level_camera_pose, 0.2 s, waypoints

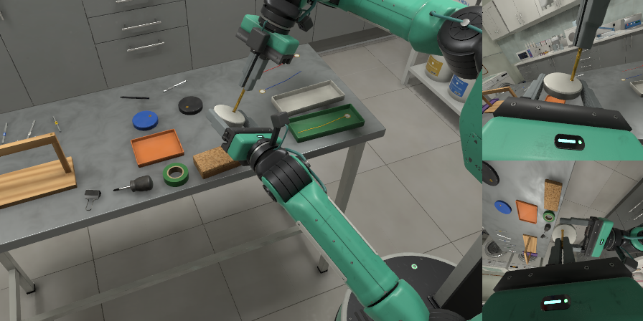R 10 530 699, -40 88 -25, 73 14 -67, 5. L -33 594 670, -55 -1 84, 74 46 49, 69. Camera 1646, 0 74 67, 100 0 0
R503632425460588475573514433005 L492649417445499584574546549069

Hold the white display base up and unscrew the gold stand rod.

R503632425460588474575516436000 L492649417445500584574546549059
